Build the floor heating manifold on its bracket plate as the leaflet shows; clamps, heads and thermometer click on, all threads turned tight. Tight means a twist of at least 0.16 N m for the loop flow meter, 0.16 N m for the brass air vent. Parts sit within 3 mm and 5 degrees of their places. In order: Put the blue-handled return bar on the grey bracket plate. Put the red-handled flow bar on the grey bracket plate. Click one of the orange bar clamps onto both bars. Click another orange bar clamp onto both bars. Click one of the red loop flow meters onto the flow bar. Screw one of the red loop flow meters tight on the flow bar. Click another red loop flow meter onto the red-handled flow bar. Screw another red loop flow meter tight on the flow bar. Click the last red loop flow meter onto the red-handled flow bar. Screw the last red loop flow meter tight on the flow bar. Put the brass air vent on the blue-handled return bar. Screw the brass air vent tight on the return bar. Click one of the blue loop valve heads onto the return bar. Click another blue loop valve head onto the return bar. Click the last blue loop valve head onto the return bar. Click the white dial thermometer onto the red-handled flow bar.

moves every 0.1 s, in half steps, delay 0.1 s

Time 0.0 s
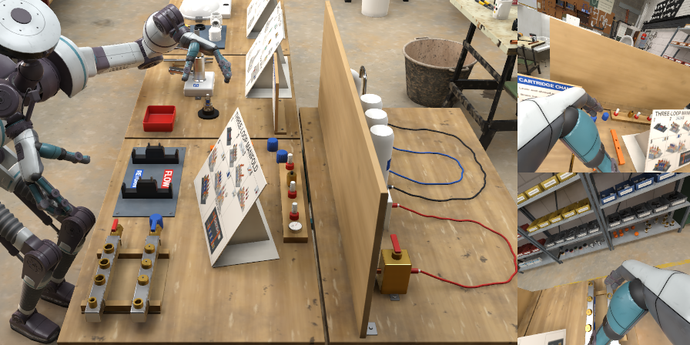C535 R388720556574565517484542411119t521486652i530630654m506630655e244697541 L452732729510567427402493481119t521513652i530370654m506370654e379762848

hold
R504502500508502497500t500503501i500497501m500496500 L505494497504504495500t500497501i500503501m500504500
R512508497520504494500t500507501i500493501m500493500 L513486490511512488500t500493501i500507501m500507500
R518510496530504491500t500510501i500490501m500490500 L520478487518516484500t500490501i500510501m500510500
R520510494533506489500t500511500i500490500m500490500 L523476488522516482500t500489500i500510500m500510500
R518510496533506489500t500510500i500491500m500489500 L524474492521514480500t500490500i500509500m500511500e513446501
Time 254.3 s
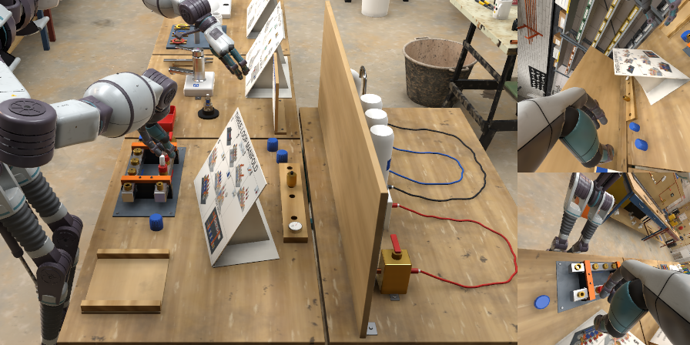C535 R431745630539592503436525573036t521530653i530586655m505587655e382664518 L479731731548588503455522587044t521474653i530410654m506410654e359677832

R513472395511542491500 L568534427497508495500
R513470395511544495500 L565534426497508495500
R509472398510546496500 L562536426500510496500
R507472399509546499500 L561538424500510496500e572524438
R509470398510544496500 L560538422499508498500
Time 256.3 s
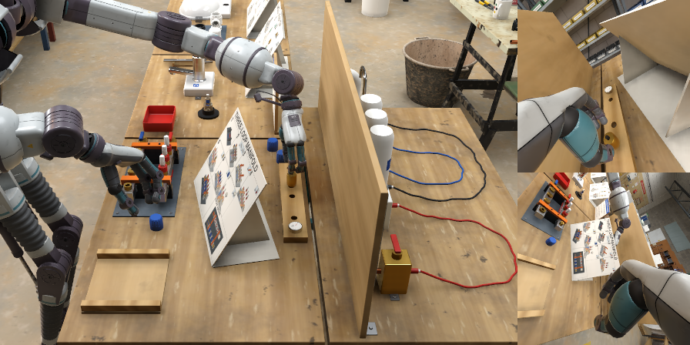C535 R434714529538588471555503584036t521530653i530586655m505587655e292663500 L523773658500600500472500596044t521474653i530410654m506410654e424696740

hold
hold
hold
L500510500
L499522498
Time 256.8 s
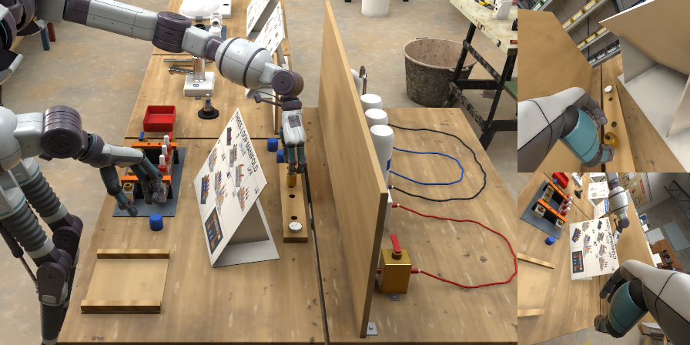C535 R434714529538588472555503583036t521530653i530586655m505587655e291663500 L523773658500600500471500596044t521474653i530410654m506410654e424696739

L499534498
L500536500
L500538500
L500536500
L500530500500500500500
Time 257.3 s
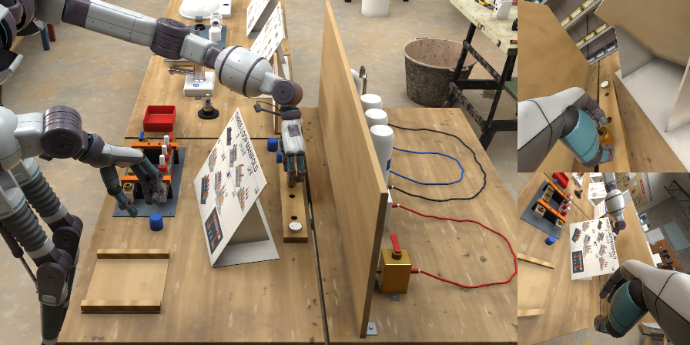C535 R434714529538588472555503583036t521530653i530586655m505587655e291663500 L523782658500600500472500596044t521474653i530410654m506410654e423701736

L500526500
L499516498
hold
hold
hold
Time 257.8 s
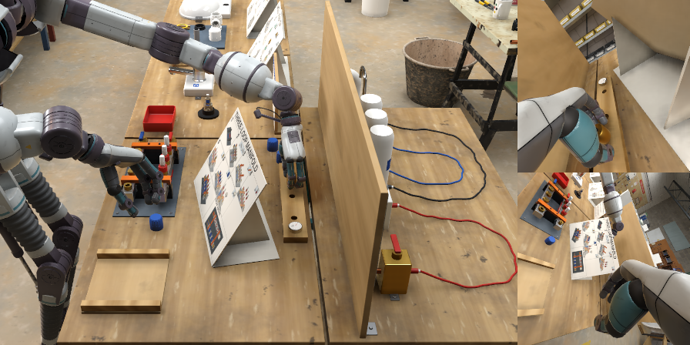C535 R434714529538588472555503583036t521530653i530586655m505587655e291663500 L523787658500600500471500596044t521474653i530410654m506410654e423703733

R500500500 Lt500498500i500501500m500502500
Lt500495500i500505500m500505500
Lt500495500
Lt500496500i500505500m500505500
Lt500497500i500505500m500505500
Lt500497500i500505500m500505500
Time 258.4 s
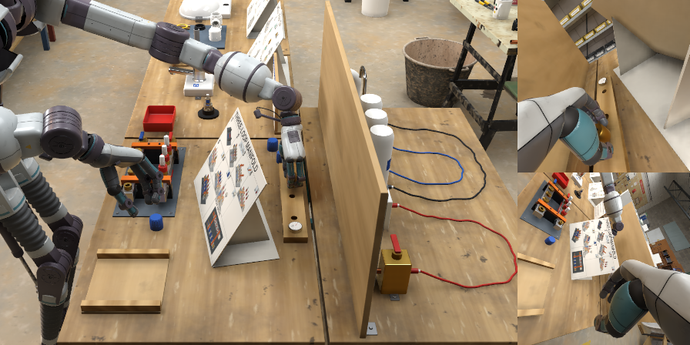C535 R434714529538588472555503583036t521530653i530586655m505587655e291663500 L523787658500600500471500596034t521469653i530415654m506415654e423703733

Lt500497500i500505500m500500499
Lt500496500i500505500m500498500
Lt500496500i500502500m500498500
Lt500501500
Lt500496499i500504499m500502500
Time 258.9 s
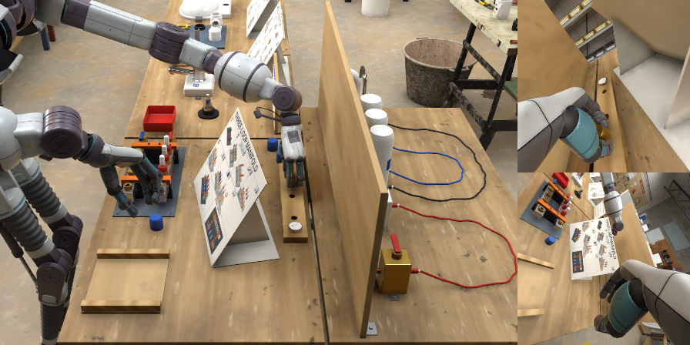C535 R434714528538588472555503583036t521530653i530586655m505587655e291663500 L523787658500600500471500596027t521466653i530420655m506416654e423703733

Lt501491498i500508498m500503499
Lt501487497i500510497m500504499
hold
Lt501488497i499511497m500504499
Li499510497
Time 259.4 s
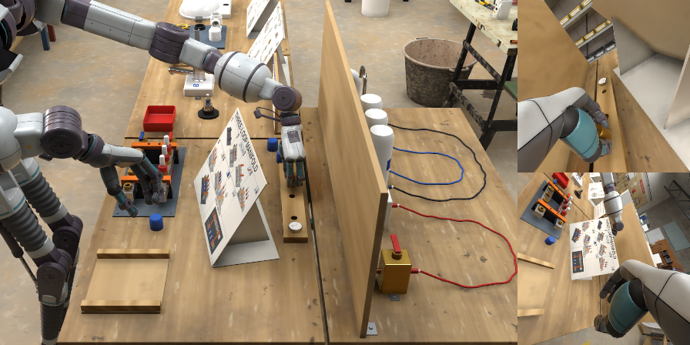C535 R434714529538588472555503583036t521530653i530586655m505587655e291663500 L523787658500600500471500596023t521464653i530422655m506418654e423703733

hold
L501496502t502487497
L501480502t502490497i500509497
L500462500t501492498i500507498m500502499e506476525
L498446501499500498500t501490498i500508498e507470533
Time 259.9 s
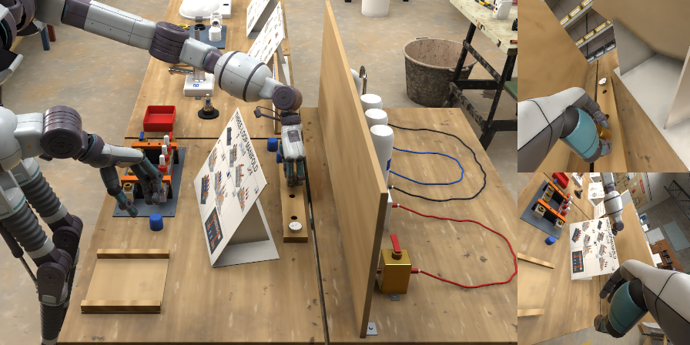C535 R434714528538588472555503583036t521530653i530586655m505587655e291663500 L523785658500600500471500596023t521464653i530422654m506419654e423703734

L496436500498500497500t502488497i499509498m500503499e503472543
L494420499496500490500t502487497i499510497e500470561
L492408498495500484500e497466575
L490396499492500476500e491464588
L485392498489500471500e487462593
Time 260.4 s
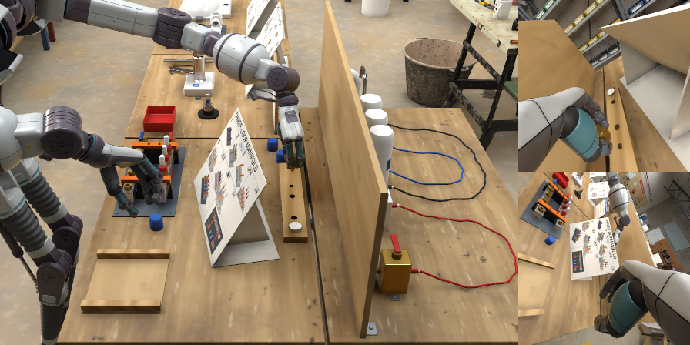C535 R434714528538588472555503584036t521530653i530586655m505587655e291663500 L522767658507600498471504596023t521464653i530422655m505419654e423694748

L479394497488496470500
L472394494485494469500
L468394490484492470500
L462398488484490475500e476468567
L454402484485488479500e478474556
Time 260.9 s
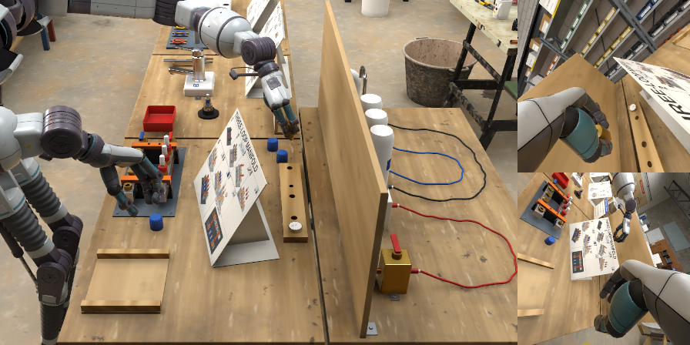C535 R434714529538588472555503584036t521530653i530586655m505587655e291663500 L518738656535593489470522593023t521464653i530422655m505419654e418684771

L448406481483488485500e479490546
L434422477483488492500
L425428474483486496500
L414446471487486501500
L405466472487486506500
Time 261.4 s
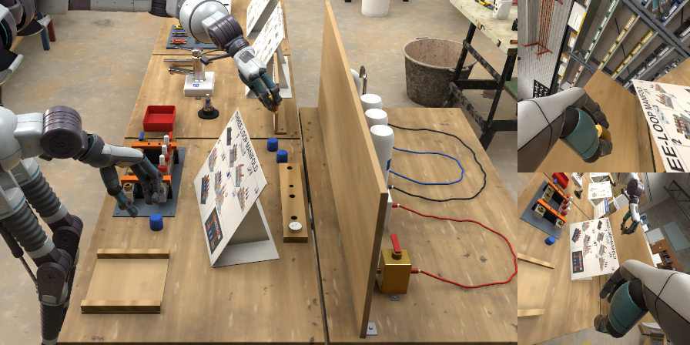C535 R434714529538588472555503584036t521530653i530586655m505587655e291663500 L503714650548586481463539584023t521464653i530422655m505419654e413684783

L398486472487486506500
L395502471488486507500e481554500
L397518475489486509500e481556496
L398526476489488509500e481560493
L397540479490488511500e478568490
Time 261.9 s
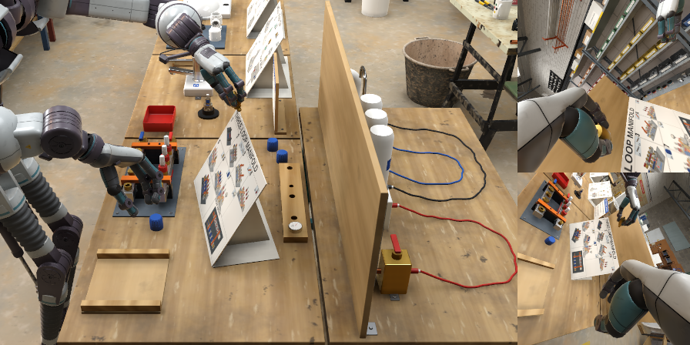C535 R434714529539588472555503584036t521530653i530586655m505587655e291663500 L476710643546586477450546574023t521464653i530422655m505419654e408697784

L400544480493488511500e477566486
L404548482496490512500e478560483
L405556484497492514500e479556485
L407558487501494516500
L410556488504496518500
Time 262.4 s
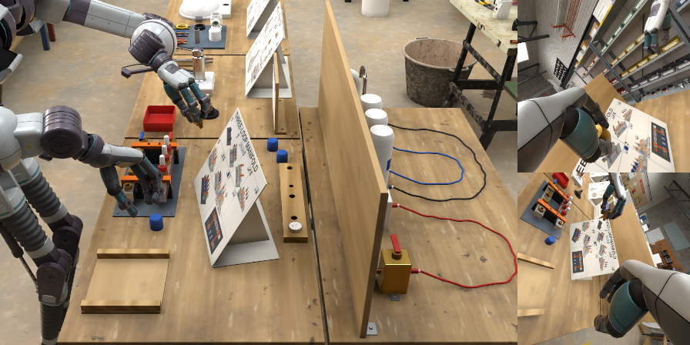C535 R434714529538588472555503584036t521530653i530586655m505587655e291663500 L449722638539589475438545564023t521464653i530422655m505419654e401714781

L413560489509498522500
L415564489513500525500e502522473
L418564490516502525500e507516470
L416564491517502527500e507520465
L419566494519500526500e503524463
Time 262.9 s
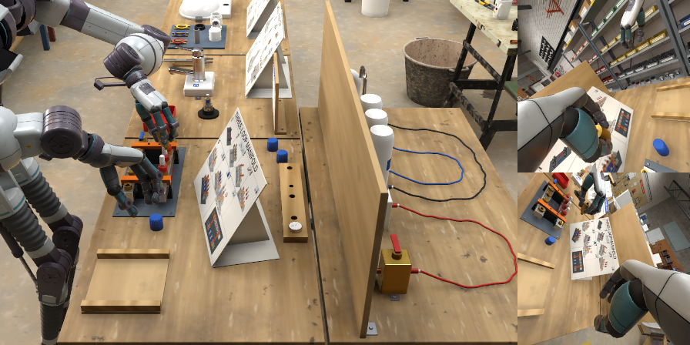C535 R434714529538588472555503583036t521530653i530586655m505587655e291663500 L425738635522596483430527566023t521464653i530422655m505419654e399723774

L421568495519500523500e497526462
L427566496517500520500e492528468
L434560496512500516500e487532475
L448552500508500509500e486528485
L461542501506500506500
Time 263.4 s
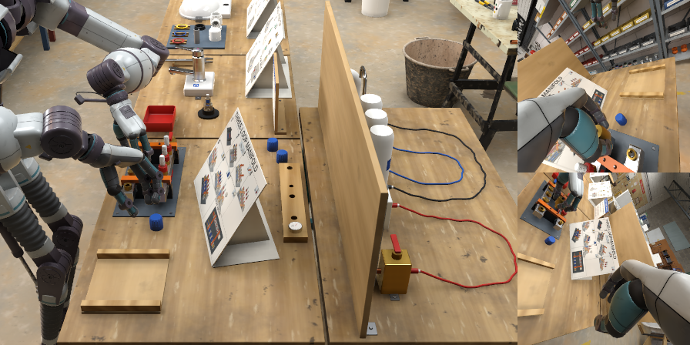C535 R434714528538588472555503583036t521530653i530586655m505587655e291663500 L404756635502600497427504568023t521464653i530422655m505419654e397731766

L472534501
L477530500
L488518500
hold
hold
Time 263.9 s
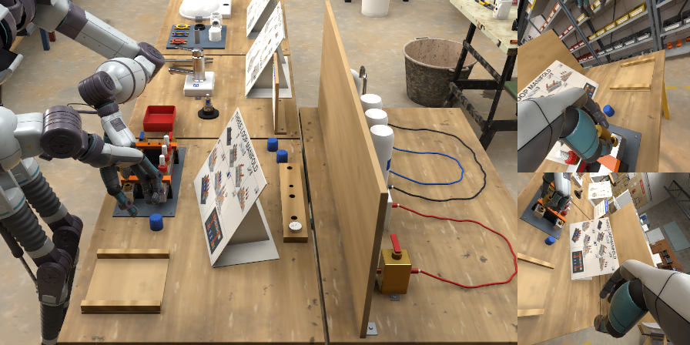C535 R434714529538588472555503584036t521530653i530586655m505587655e291663500 L396765635500600500427500568023t521464653i530422655m505419654e393736765

hold
L502504499
L502508496
L501514497
L501518497
L502516499
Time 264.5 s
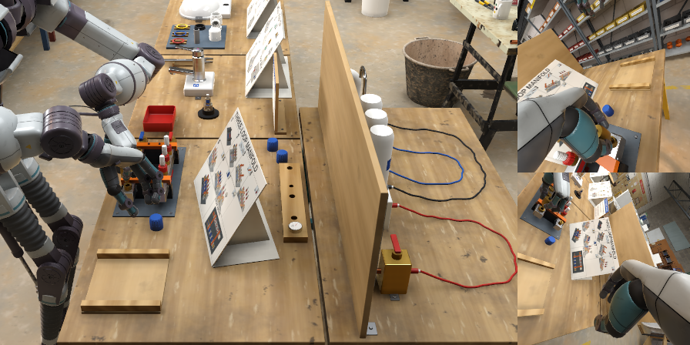C535 R434714529538588472555503583036t521530653i530586655m505587655e291663500 L396767634500600500427500568023t521464653i530422655m505419654e393737765

L500512500
L500512500
L500512500
hold
L500502500
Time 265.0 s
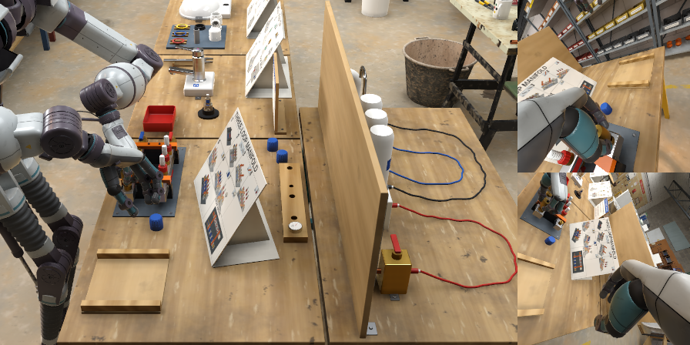C535 R434714529538588472555503583036t521530653i530586655m505587655e291663500 L397771634500600500427500568023t521464653i530422654m505419654e391739766

hold
hold
L499502503500544500500e525452536
L499502506500586500500
L503500508500598500500
L503500508499594503500
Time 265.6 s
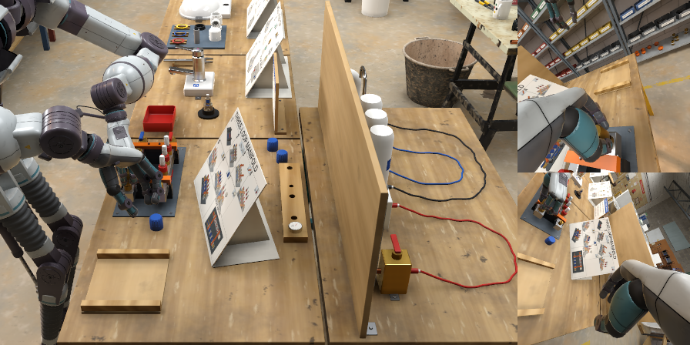C535 R433714528538588472555503583036t521530653i530586655m505587655e291663500 L396771635501600501459500591021t523463653i530424654m505419654e396729772

L504498507498586504500
L504498507498580504500
L505498504499578503500
L505498504499578503500
L505498504499578503500
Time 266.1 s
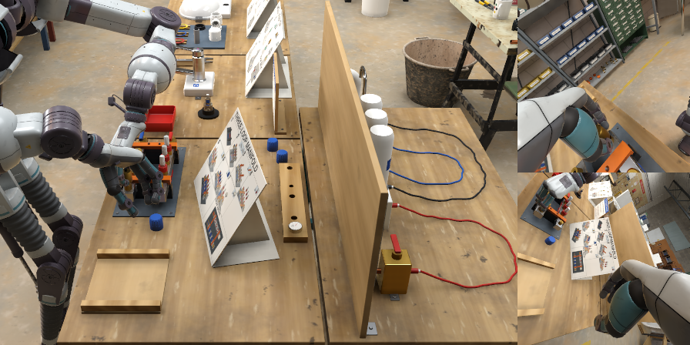C535 R434714529538588471555503583036t521530653i530586655m505587655e291663500 L396771636501600500535500594021t523463653i530424654m505419654e410706773

L507498503501580502500
L506498501503588501500
L507498500503598501500t499489497i500508498m501505499e536486407
L509498499503602501500
L508498497503604501500e533478387
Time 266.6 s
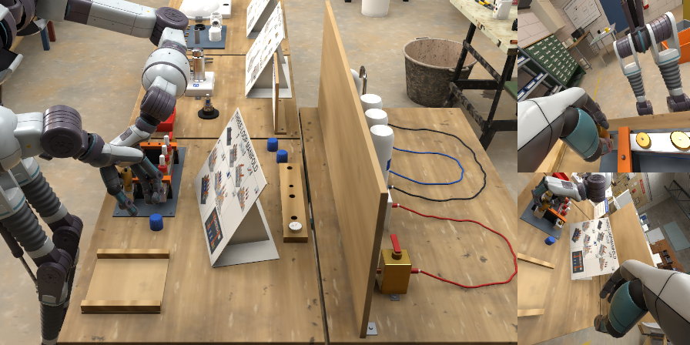C535 R434714529538588471555503583036t521530653i530586655m505587655e291663500 L397771637500600499592500539021t523462653i530423654m505418654e419700757

L505498497503606501500e531472384
L507498496502606499500
L506498494503604498500e520466388
L503498493503604498500e516460393
L502498492503606498500t498489497
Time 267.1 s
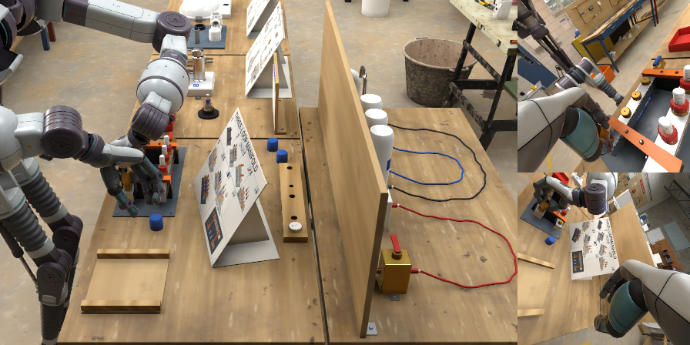C535 R434714529538588471555503583036t521530653i530586655m505587655e291663500 L399771637499600499585500448021t523462653i530424654m506418655e426694729

L502498492503594498500e503480425
L500498496502554496500
L499498498501518497500
hold
hold
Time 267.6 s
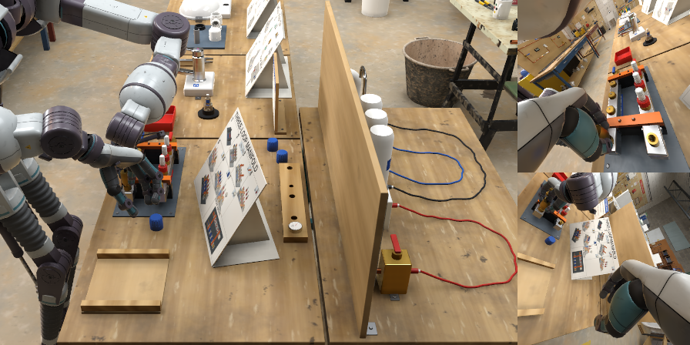C535 R434714528538588472555503583036t521530653i530586655m505587655e291663500 L399771636499600500547500412021t522463653i530424654m506418655e427690715

L500498500502498499500t499493498i499505499m500503499
L500498500500496500500t500498500i500501500m500501500
L500500500500496500500t501500500i500499500m500499500
L500500500500494500500t500501500
L500500500500494500500i500499500m500499500
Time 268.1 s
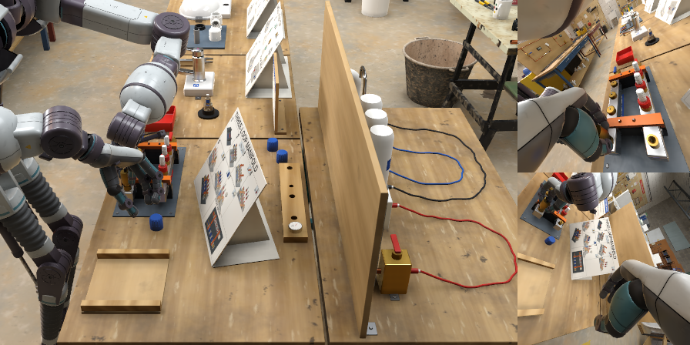C535 R434714529538588472555503583036t521530653i530586655m505587655e291663500 L400771636500600500549500413023t522464653i530423655m505417655e427690715

L500500500500488500500t500501500i500499500m500499500
L498500501500454500500t500503500i500496500m500496500e501502528
L498500501500416500500t500507500i500488499m500492499
L499500503498396501500t500509500i500485499m500492499e494526584
L498502504498392501500i499489500m500496500
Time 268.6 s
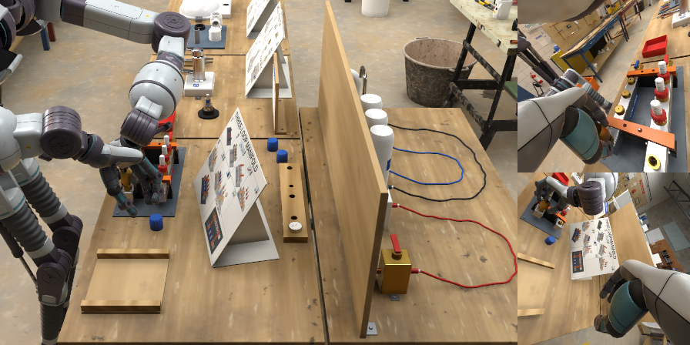C535 R434714528538588472555503584036t521530653i530586655m505587655e291663500 L399771636500600501581500442036t522469653i530415654m505411654e427692721

L500498504498392501500i500497500m501500500e483530609
L497500502497392502500i500502500m500502500
L497500502497392502500i500503500m500501500e472522617
L497500502497394502500
L498498501497400499500
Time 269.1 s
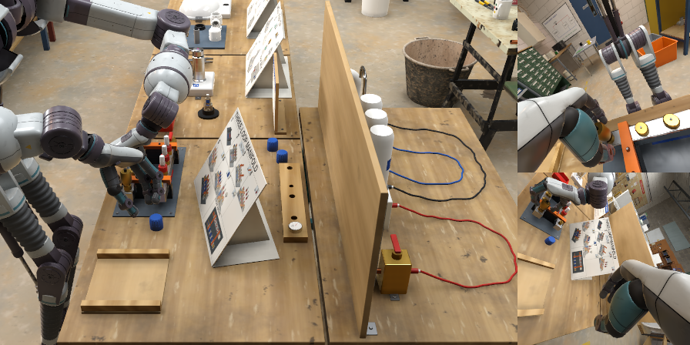C535 R434714529538588472555503584036t521530653i530586655m505587655e291663500 L398771636500600501593499537044t522474653i530410654m506409654e422699748

L496500500496408500500
L496500500496414500500
L496500500496418500500e455538571
L496500498497420499500e440574559
L496502500497420499500
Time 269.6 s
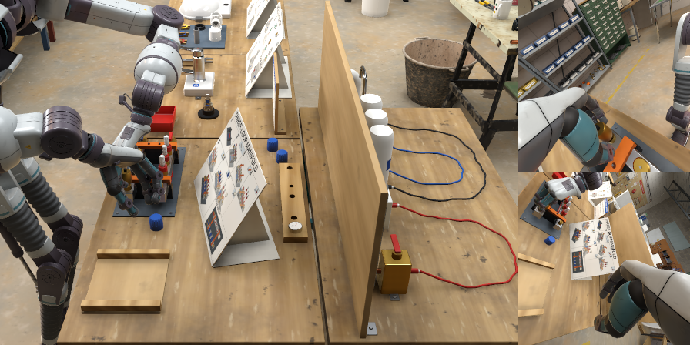C535 R434714528538588472555503584036t521530653i530586655m505587655e291663500 L398771636499600501537499593044t522474653i530410654m506409654e413703769

L497500499498420497500
L498498497498418497500
L498500497499412498500
L498500497499406498500
L498500497500398496500
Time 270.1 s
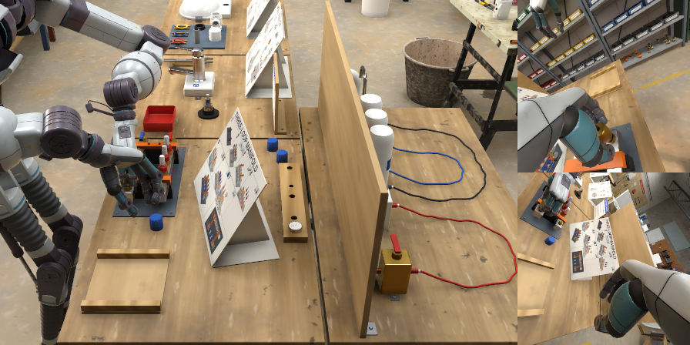C535 R434714529538588472555503584036t521530653i530586655m505587655e291663500 L397771635498600500461499592044t522474653i530410654m506409654e398724775

L498500497501394494500
L499500494502392496500
L499500494502400496500e455586382
L498500497502436496500
L499498498504476495500
